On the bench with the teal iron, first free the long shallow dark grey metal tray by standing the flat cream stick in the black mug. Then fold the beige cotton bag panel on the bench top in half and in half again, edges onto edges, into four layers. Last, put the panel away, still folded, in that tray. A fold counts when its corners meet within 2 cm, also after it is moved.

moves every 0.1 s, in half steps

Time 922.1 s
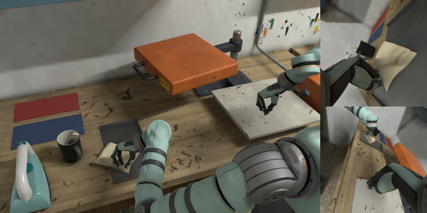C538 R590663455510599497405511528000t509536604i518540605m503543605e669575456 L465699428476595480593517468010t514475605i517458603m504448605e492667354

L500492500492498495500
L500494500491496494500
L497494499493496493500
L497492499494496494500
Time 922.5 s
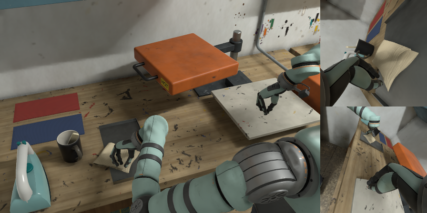C538 R590663455510599497405511528000t509536604i518540605m503543605e669575456 L464698428481595474594511469010t514475605i517458603m504448605e491665357

L497492499494496494500
L497492499493496493500
L499494498494498494500
L502496499496498498500
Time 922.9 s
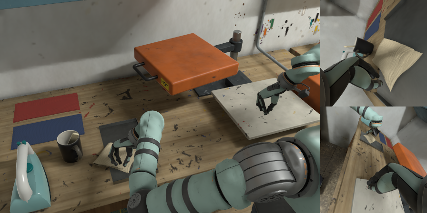C538 R590663455510599497405511528000t509536604i518540605m503543605e669575456 L463698428486594469596504471010t514475605i517458603m504448605e489663360

L502496499
L502496499500500500500
hold
hold
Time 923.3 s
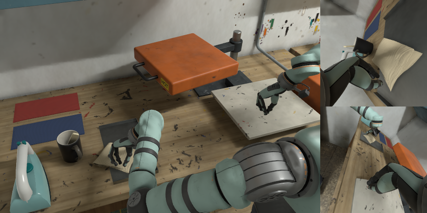C538 R590663455510599497405511528000t509536604i518540605m503543605e669575456 L463697428487594468596504472010t514475605i517458603m504448605e489662360

L504500502501500502500t499492499i500499502m500504500
L506504506503500505500
L507504507501498506500i500501501m500504500
L505502509501498506500t499495500m500505500
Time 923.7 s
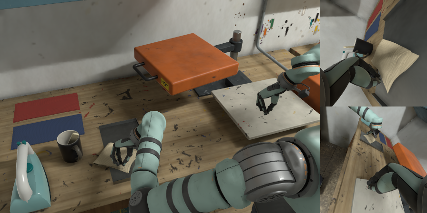C538 R590663455510599497405511528000t509536604i518540605m503543605e669575456 L464699429484594469596507473001t513468604i517457605m504452605e490663361

L505502509501498506500t499496500
L506504506501498506500t500496500m500505500
Lt500497499i500502500m500501500
Lt501493497i500505498m500501499
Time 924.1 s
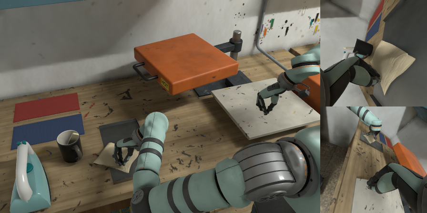C538 R590663455510599497405511528000t509536604i518540605m503543605e669575456 L464700431481593469596510473000t513466604i518457606m504457605e491664363

Lt501494498m500501499
Lt501496499i500504499
Lm500501500
Lm500500501
Lm500499500
Lm500501500
hold
Lm500501500
hold
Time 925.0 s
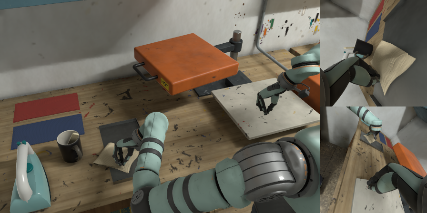C538 R590663455510599497405511528000t509536604i518540605m503543605e669575456 L464700431481593469596510473000t513465604i518458605m504458605e491664363

L502500499
L502504499
L503506498499500498500
L504504500
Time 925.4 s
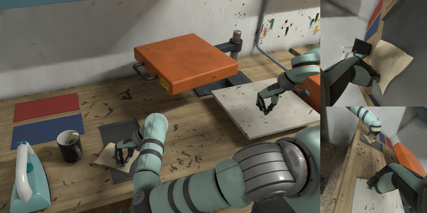C538 R590663455510599497405511528000t509536604i518540605m503543605e669575456 L464702431482593469596510474000t513465604i518458605m504458605e492665363

L504502502
L505502504502498499500
L508500505502496499500t501494498i499505498
L510496505500496500500t501490497i499508497m500502499
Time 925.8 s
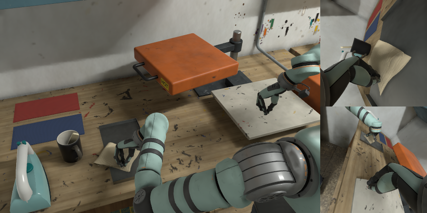C538 R590663455510599497405511528000t509536604i518540605m503543605e669575456 L465702432483594469596509475000t512465604i518458605m504458605e492665364

L510496508500494500500t501489496i499509497
L511498510500494500500
L511496510500494500500t502489496m500503498
L511496510500492500500m500503499
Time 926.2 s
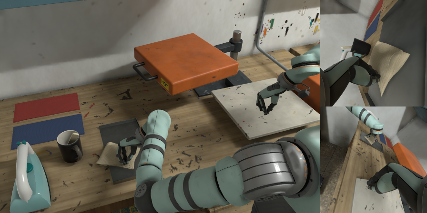C538 R590663455510599497405511528000t509536604i518540605m503543605e669575456 L467702434485594468597509479000t512464604i519459605m503458605e493665368

L512498512500492500500
L512498512500494500500
L515496512500494500500i498508496
L515496512500494500500
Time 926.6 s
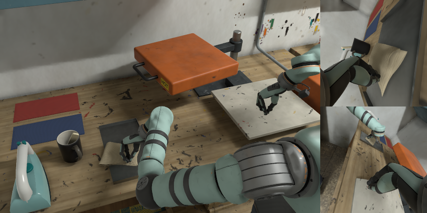C538 R590663455510599497405511528000t509536604i518540605m503543605e669575456 L470702437487594467599509485000t511463604i518459605m503458605e494664372

L512498512500494500500
L512496512500492500500
L513496511500492500500e500486523
L515498512500494500500e499484522
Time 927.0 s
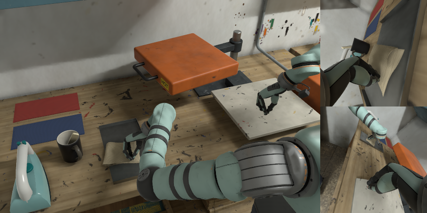C538 R590663455510599497405511528000t509536604i518540605m503543605e669575456 L472702440488593466599509491000t511463604i518459605m503458605e494662377

L512496512500494500500
L513496511502494499500
L515496512502492499500
L513498511500494500500
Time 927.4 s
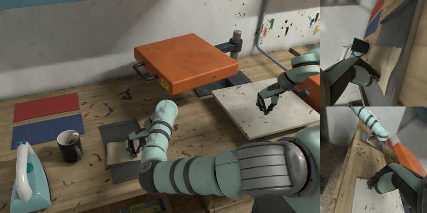C538 R590663455510599497405511528000t509536604i518540605m503543605e669575456 L475702443490594466600509496000t511463604i518459605m503458605e495660382

L508496505e502492515
L503496501500498500500e499494506
hold
hold
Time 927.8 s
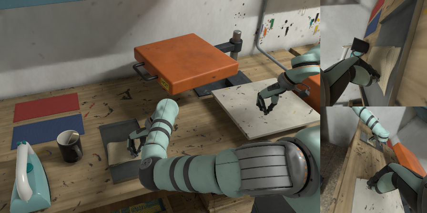C538 R590663455510599497405511528000t509536604i518540605m503543605e669575456 L476702444491594466600509497000t511463604i518459605m503458605e495659383

hold
hold
hold
L503492498501502502500
L503486498502504503500
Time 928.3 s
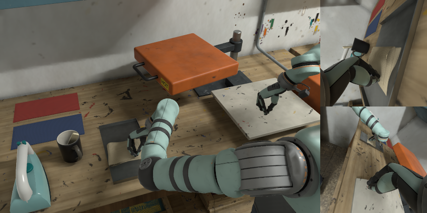C538 R590663455510599496405511528000t509536604i518540605m503543605e669575456 L476702444490594467599510496000t511463604i518459605m503458605e495659383

L502482499504506502500
L501484497e491490496
L502488496501502502500
Li499507497
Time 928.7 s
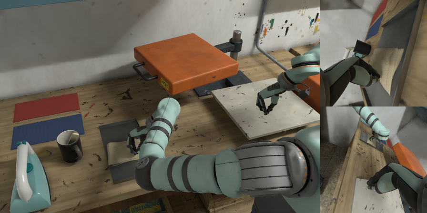C538 R590663455510599497405511528000t509536604i518540605m503543605e669575456 L476699444488594468599511494000t511463604i518459605m503458605e493657382

L502496499t501497499i500502499m500501499
Li500502500
Lt501498499i500502500
L503496498503504501500t501500499i500499500m500498500
L507496496504508502500t501506500i500495500m500494500
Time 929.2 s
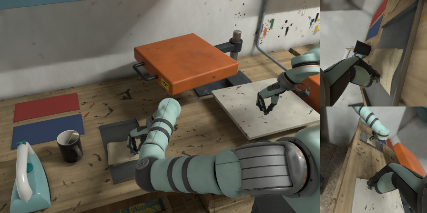C538 R590663455510599496405511528000t509536604i518540605m503543605e669575456 L476699444487594469599511492000t512464604i519458606m503458605e493657381

L509498495505508504500t500509500i500489501m500491500
L508498498505508504500i500491500
L508496498504508502500i500491500
L508496498504508502500t501502501i499496499
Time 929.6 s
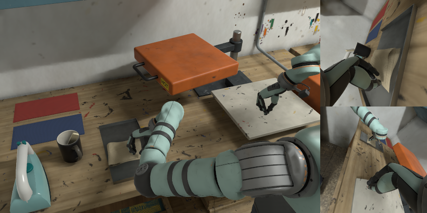C538 R590663455510599497405511528000t509536604i518540605m503543605e669575456 L477700443483595473598514487010t512473604i518451606m503449605e492659378

L508498498505508504500i499498499
L507498496505506504500
L507496496505508504500
L507498496505508504500
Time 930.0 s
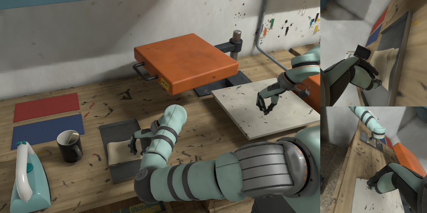C538 R590663455510599497405511528000t509536604i518540605m503543605e669575456 L478700443478595479596518481012t513473605i517449605m503449605e492661375

L508498498505508504500
L510498496504508502500
L510496496504508502500
L507496496505508504500
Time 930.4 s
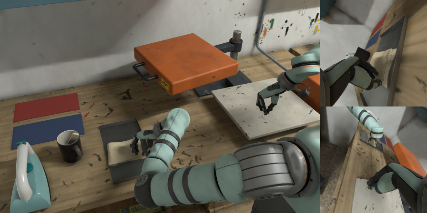C538 R590663455510599497405511528000t509536604i518540605m503543605e669575456 L480700443475595482595520476012t513473605i517449605m503449605e493662372

L507498496505508504500
L508498498504506502500
hold
L502496499501502502500
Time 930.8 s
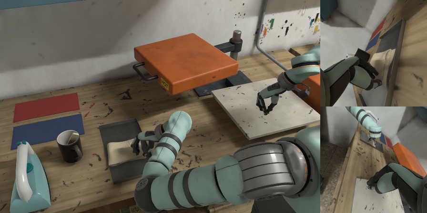C538 R590663455510599497405511528000t509536604i518540605m503543605e669575456 L480700443473595486593523472012t513473605i517449605m503449605e493664370

L502496499
hold
hold
L500498500499498498500t500502500i500498500m501497501
L500500500
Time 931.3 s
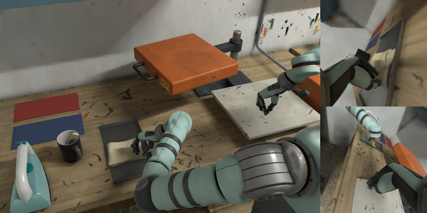C538 R590663455510599497405511528000t509536604i518540605m503543605e669575456 L480700443473595486593523472013t513474605i517448605m503448605e493664370

L500500500501498497500
L499500498500498496500
L499500498
L500500500498500497500
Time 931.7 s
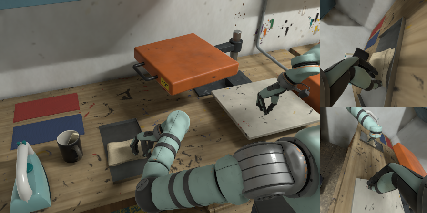C538 R590663455510599497405511528000t509536604i518540605m503543605e669575456 L480701443475596485594520473016t512475605i517447605m504446606e493664370

L500502500
L500502500501500497500
L502502499
L502502499
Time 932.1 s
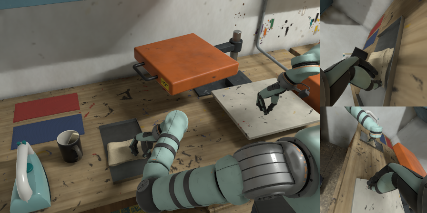C538 R590663455510599497405511528000t509536604i518540605m503543605e669575456 L480702443477596485595518473016t512475605i517447605m504446606e494665370

L502504499
L502504499
L501502497
hold
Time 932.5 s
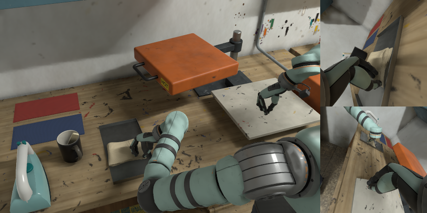C538 R590663455510599497405511528000t509536604i518540605m503543605e669575456 L480703443477596485595518473015t512474604i517447605m504446606e494666370

Lt501501500
hold
L501500497
L501494497t502502500
L499488498
hold
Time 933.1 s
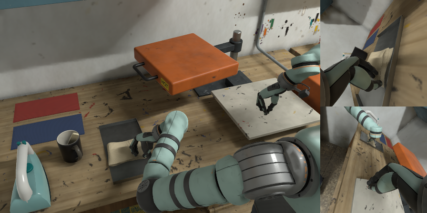C538 R590663455510599496405511528000t509536604i518540605m503543605e669575456 L479702443477596485595518473017t513475604i517447605m504446606e494665370

Lt500500501
L503494498t499499500
hold
Lt499502500i500497500m500498500
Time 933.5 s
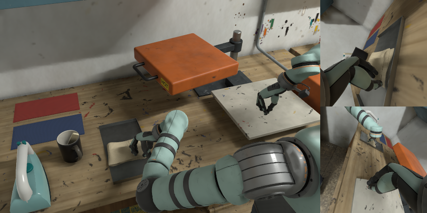C538 R590663455510599497405511528000t509536604i518540605m503543605e669575456 L480702443477596485595518473016t513475604i517447605m504446606e494665370

hold
Lt500502500
L502498499499500498500
hold
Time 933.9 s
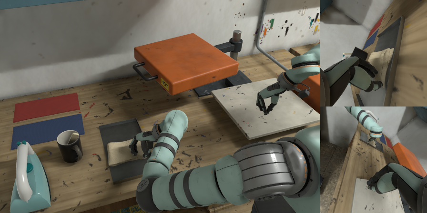C538 R590663455510599497405511528000t509536604i518540605m503543605e669575456 L480702443478596485595517473021t512477605i517444605m504444606e494665370

hold
L503496498499500498500
hold
hold
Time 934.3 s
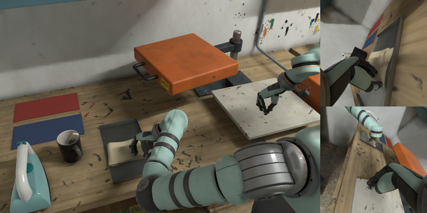C538 R590663455510599497405511528000t509536604i518540605m503543605e669575456 L480702443479596484595516473021t513477604i517444605m504444606e494665371

L502498499501500497500
hold
hold
hold
L503500501499500498500
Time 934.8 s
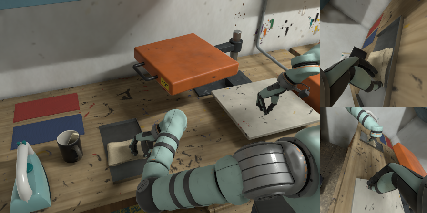C538 R590663455510599497405511528000t509536604i518540605m503543605e669575456 L480702443480597484595515473021t513477604i517444605m504444606e494665370

L503502501
L502502499
L501502497
hold
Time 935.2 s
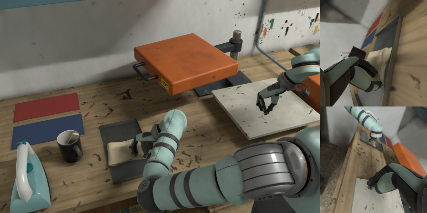C538 R590663455510599497405511528000t509536604i518540605m503543605e669575456 L480703443481597484595514473020t512477604i517444605m504444606e494665371

hold
hold
Li501503500
hold
hold
Li500503500
hold
hold
Li500503500
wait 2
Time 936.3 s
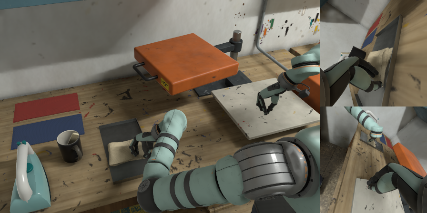C538 R590663455510599497405511528000t509536604i518540605m503543605e669575456 L480703443481597484595514473018t512477604i518447606m504444606e494665371

L503500498501500502500i500503500
L503500498500500504500
L503500498500500504500i500503499
Li500504499
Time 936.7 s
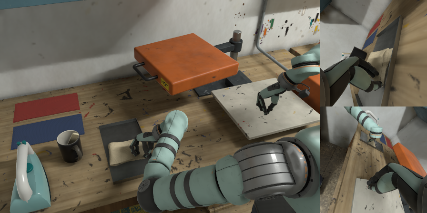C538 R590663455510599497405511528000t509536604i518540605m503543605e669575456 L480703443478596484595517473017t512477604i518449606m504444606e494665371

L501500497501500502500
L501500497
hold
hold
Li500502500
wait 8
L503500498501500502500
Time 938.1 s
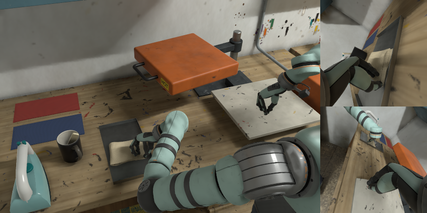C538 R590663455510599497405511528000t509536604i518540605m503543605e669575456 L480703443478596485595518473016t512477604i518452606m504444606e494665371

L503500498500500504500
L502500496501500506500
L502498496501500506500t501501500
L503498498501500506500
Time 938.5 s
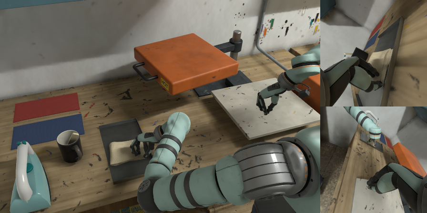C538 R590663455510599497405511528000t509536604i518540605m503543605e669575456 L480703443474596486594522473016t512477604i518452606m504444606e494666370

L502498499501500506500
L502492499
L501488497499500503500
L501484497499498503500
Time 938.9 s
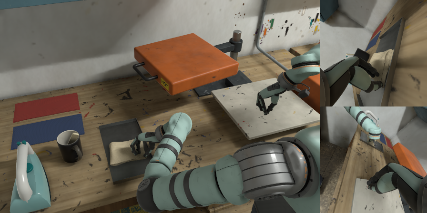C538 R590663455510599497405511528000t509536604i518540605m503543605e669575456 L480702443471595486593524473016t513477604i518453606m504444606e494665371

L502482499499496498500
L497486499497494495500
L496490500494494494500
L496492500494492494500
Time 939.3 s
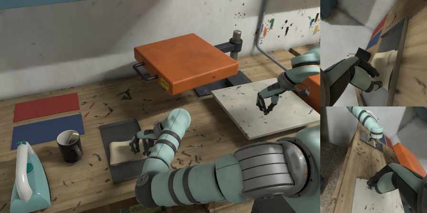C538 R590663455510599497405511528000t509536604i518540605m503543605e669575456 L479699443474595483595521476016t513477604i518453606m504444606e493663373

L494494499494492494500
L494494499494492494500
L496492500496492493500
L496492500495492491500
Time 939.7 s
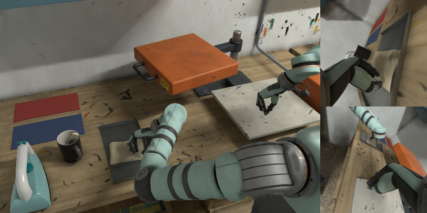C538 R590663455510599497405511528000t509536604i518540605m503543605e669575456 L478699443479595478597516481016t513477604i518453606m504444606e492660376

L494494499493492493500
L494494499494492494500
L496492500494492494500
L496494500494492494500
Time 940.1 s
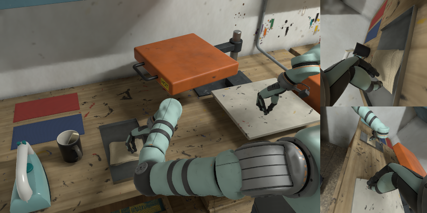C538 R590663455510599497405511528000t509536604i518540605m503543605e669575456 L477698444486595472599510487016t513477604i518453606m504444606e492658379

L496494500494492494500
L494494499494492494500
L494494499496494493500
L499494498498496497500
